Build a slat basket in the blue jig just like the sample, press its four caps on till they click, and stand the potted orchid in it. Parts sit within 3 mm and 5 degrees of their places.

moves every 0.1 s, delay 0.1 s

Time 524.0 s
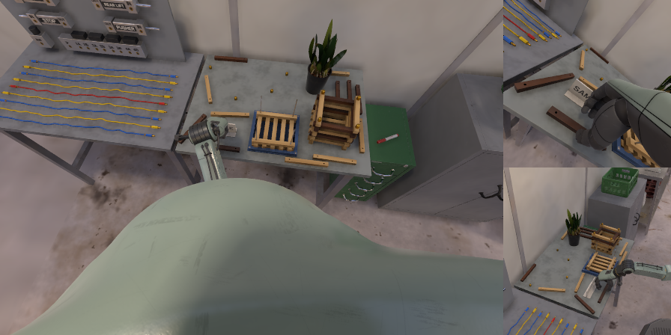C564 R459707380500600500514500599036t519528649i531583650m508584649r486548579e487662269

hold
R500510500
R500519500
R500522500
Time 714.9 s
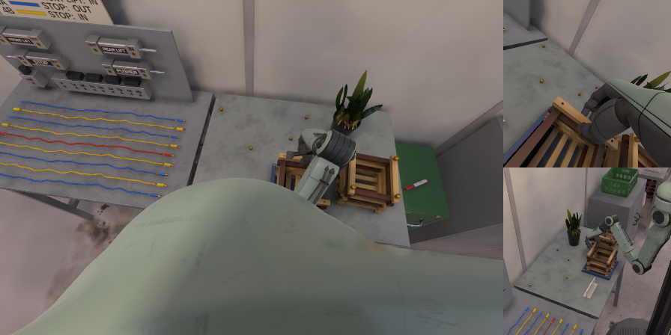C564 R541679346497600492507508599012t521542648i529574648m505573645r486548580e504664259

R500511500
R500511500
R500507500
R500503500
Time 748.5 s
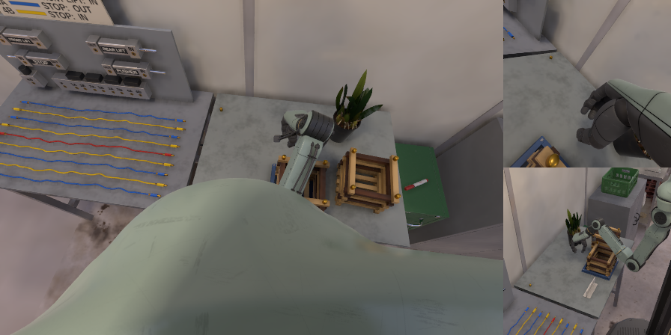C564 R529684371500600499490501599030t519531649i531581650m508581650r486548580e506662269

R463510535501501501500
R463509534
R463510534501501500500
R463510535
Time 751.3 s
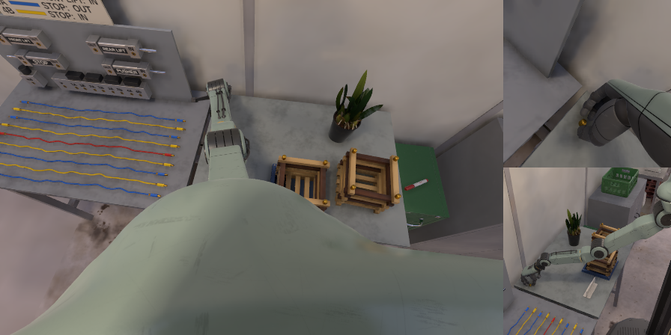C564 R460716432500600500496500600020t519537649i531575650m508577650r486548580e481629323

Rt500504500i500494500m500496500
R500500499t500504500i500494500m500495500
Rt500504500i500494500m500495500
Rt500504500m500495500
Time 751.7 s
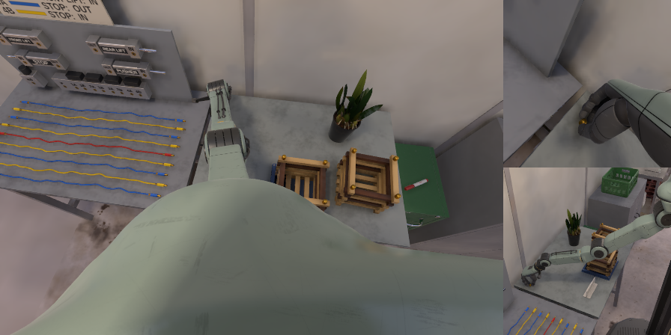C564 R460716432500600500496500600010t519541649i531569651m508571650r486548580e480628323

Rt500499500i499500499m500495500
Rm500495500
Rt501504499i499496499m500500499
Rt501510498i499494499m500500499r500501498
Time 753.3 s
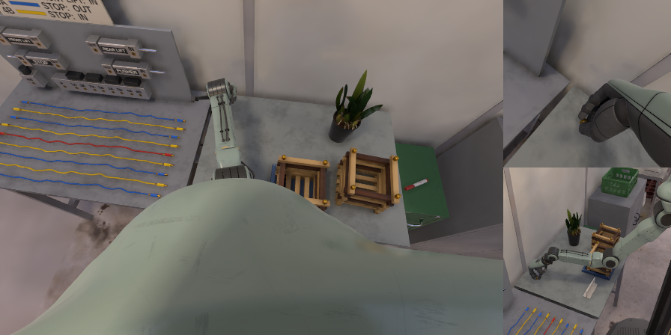C564 R466704421499600501508499600004t519543649i531566650m508567649r486550569e484645306

R522484464499512500500
R525482460499513499500
R527481457499514499500
R527480456499514500500
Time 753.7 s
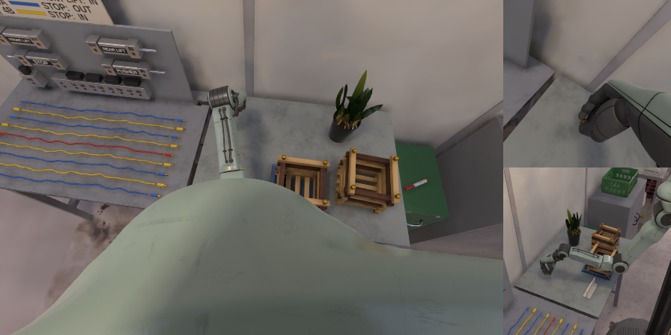C564 R476696406500600501526499597004t519543649i531566650m508567649r486552567e487654291

R527480456498514500500
R527481457498515499500
R527481457499515499500
R527480457499515500500t503512496
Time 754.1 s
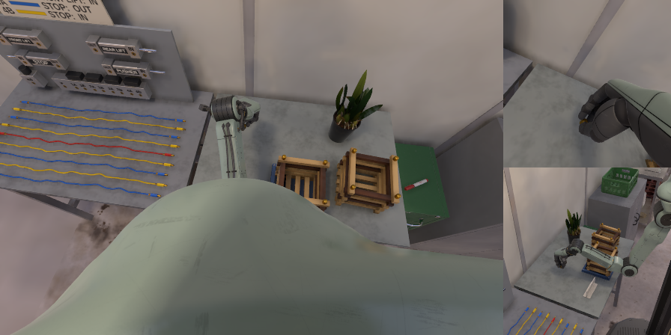C564 R490686384500600501549499587004t519543649i531566650m508567649r486552567e490660277

R527480457498515500500
R527480457498514499500
R528480456498514499500
R527481457498515500500
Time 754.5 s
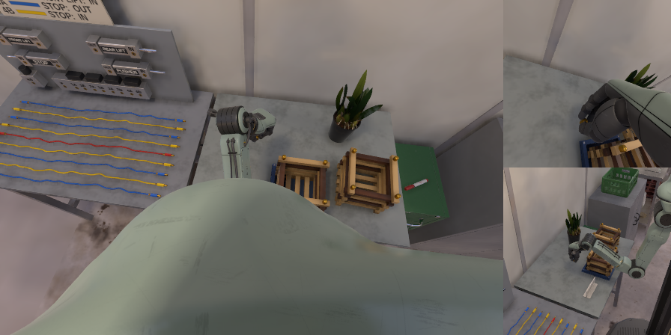C564 R502677365500600501567499575004t519544648i531566650m508568649r486552567e493663266

R524483462499513500500
R520486469499510499500t503511497i498491497
R512491481498507499500
R505497493
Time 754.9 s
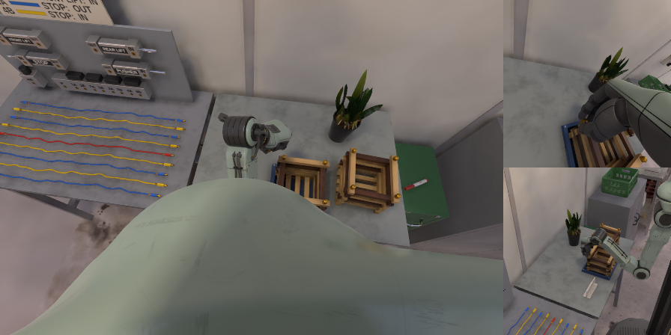C564 R512670349500600501579500562004t519544648i532566650m508567649r486552567e494665258

hold
hold
hold
B496500500
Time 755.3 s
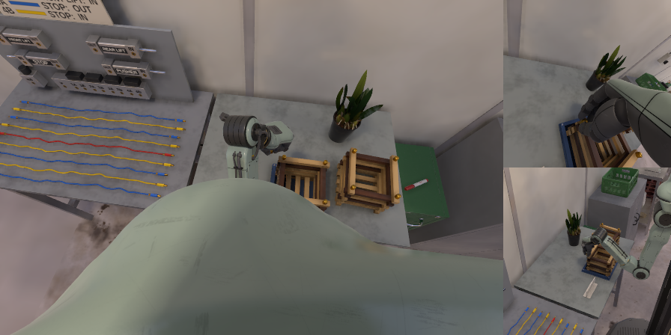C564 R512670348500600500580500561004t519543648i532566650m508567649r486552567e494665258

B485500500
B472500500
B461500500
B453500500
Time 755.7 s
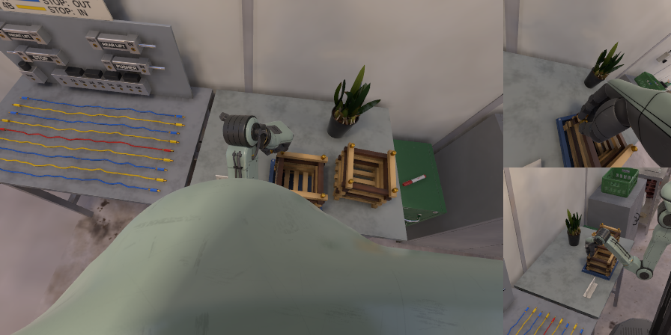C564 R513670348500600499580500561004t519543648i532566650m508567649r486552567e495664257

B449500501
B451500501
Rt504511497i497491496 B458500500
B468500500
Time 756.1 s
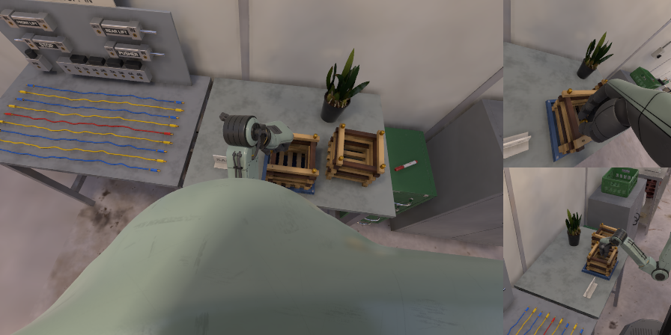C564 R512670349500600500579500561004t519543648i532566650m508567649r486552567e494665259

B480500500
hold
hold
hold
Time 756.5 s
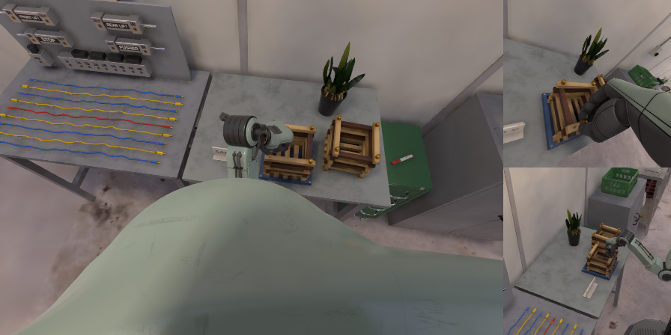C564 R512669349500600500579500561004t520543649i531566650m508567649r486552567e494665260

hold
hold
R501506497
R501512498
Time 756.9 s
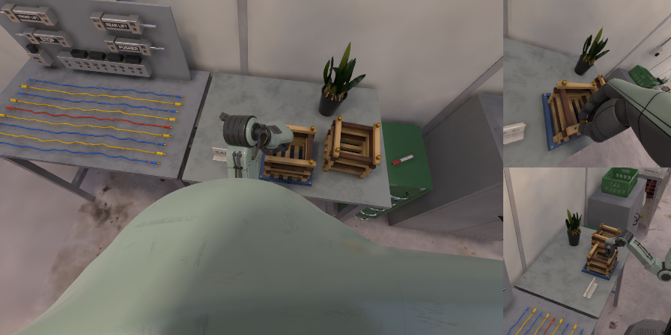C564 R512670349500600500579500561004t520543649i531566650m508567649r486552567e494665259

R500510499
hold
R500500500
hold
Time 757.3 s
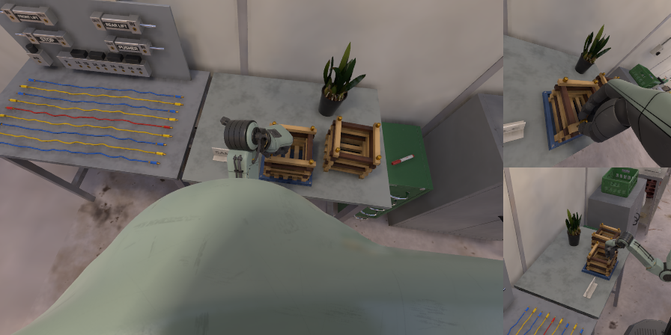C564 R513673348500600500580500561004t520543649i531566650m508567649r486552567e495665255

hold
hold
hold
hold
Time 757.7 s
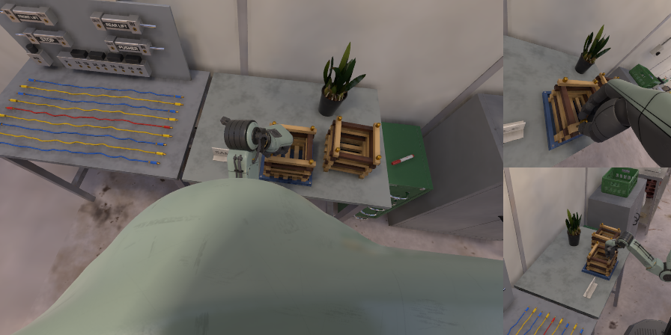C564 R513673348500600500580500561004t520543649i531566650m508567649r486552567e495665256

hold
R499504500
R499508500
R499509500
R500507500
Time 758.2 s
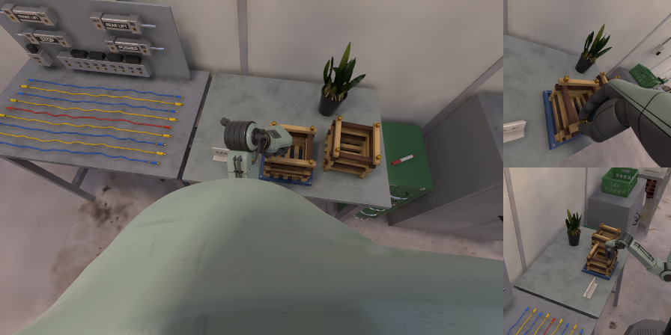C564 R512675348500600500579500561004t520543649i531566650m508567649r486552567e495665255

R500505500
R500505500
hold
R500501500
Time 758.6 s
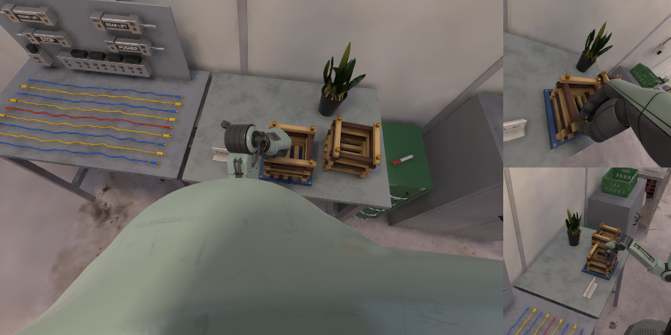C564 R512678348500600500580500561004t520543649i531566650m508567649r486552567e495665253

Rt503511497m500498499
hold
Rt503513496i497490496m500497499
Rt504518494i497488495m499495498
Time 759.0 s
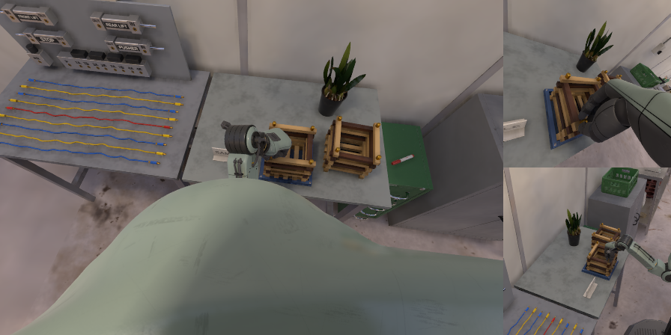C564 R512678348500600500580500561004t520543649i531566650m508567649r486552567e495665253

R500501501i497487495
hold
R500501500m500496498
R500503500
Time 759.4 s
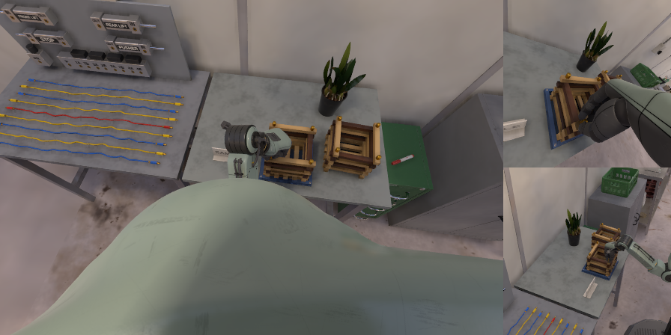C564 R512678348500600500580500561003t520543649i531565650m507566649r486552567e495665253

R500505500
R500505499
R500507499
R500508499
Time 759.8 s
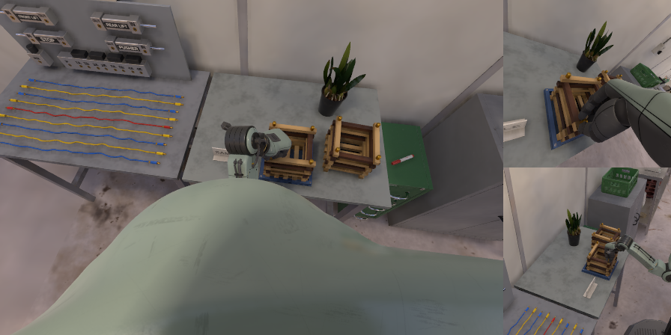C564 R512679348500600500579500561003t520543649i531565650m508566649r486552567e495665252

R500508499
hold
hold
Rt501518494i498491497m500495498
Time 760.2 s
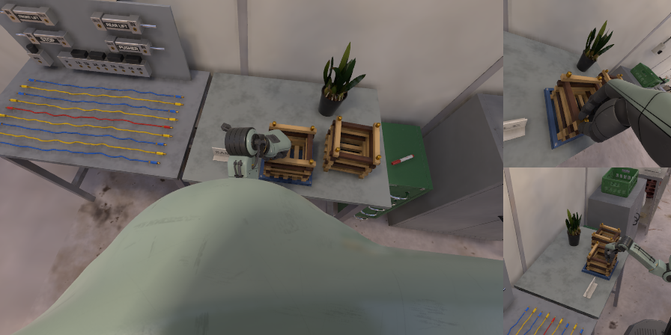C564 R512680348500600500579500561002t520544648i531565650m508566648r486552567e495665251

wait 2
R500500500t501510496i498498498m500500499r500498503
R501496500t500495499i500509500m501510501r500498506
R501496501t500485501i501513501m500513501r500497510
Rt500482501i501516500m501515501r500500508
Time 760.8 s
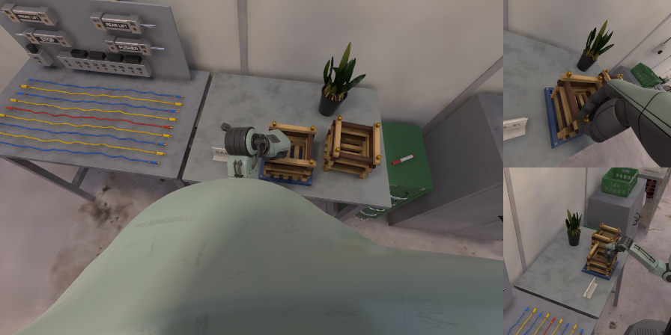C564 R512680347500600500579500561004t520545647i531568650m508568648r486550570e495665251

R500498499i499512500m500511501r500499506
Rt500495500i499506499m500506500r500499504
R500499500m500502500
R500497500
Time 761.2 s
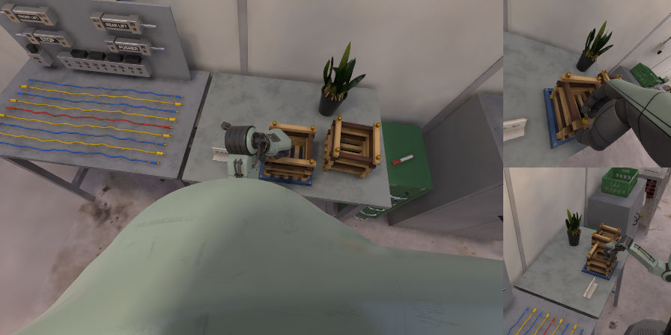C564 R512679348500600500580500561036t520528649i531583650m508583650r486549578e495665252

R500493500
R500490500
R500492500
hold
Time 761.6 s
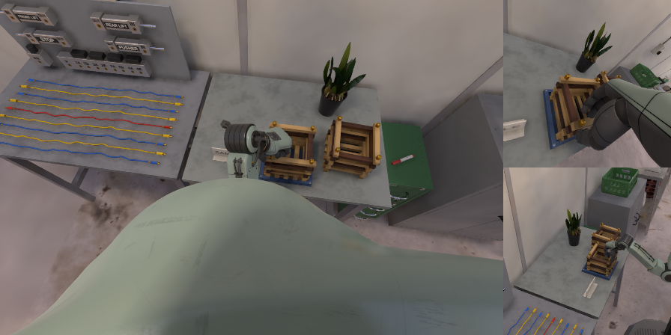C564 R512676348500600500579500561036t520528649i531584650m508584650r487548580e495665254

hold
hold
Rt500498500i500504500
Rt499482502i500523499m500512500r500501506
Rt499455496i499544493m499537496r498511531
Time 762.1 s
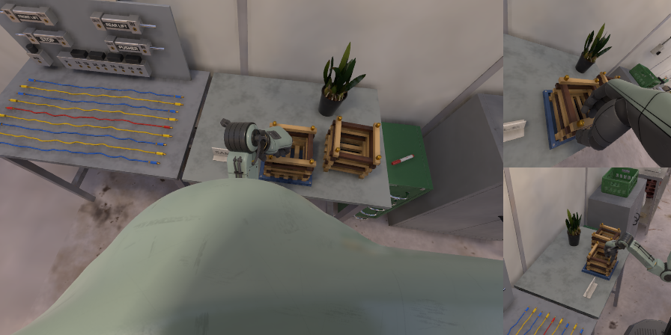C564 R512675348500600500580500561036t520528649i531584650m508584650r487548580e495665254

Rt500439483i498558481m498555487r496554554
Rt498448479i496549478m497557479r493597539
Rt498469481i497529483m498536482r495595512
Rt501488490i498512491r502558489
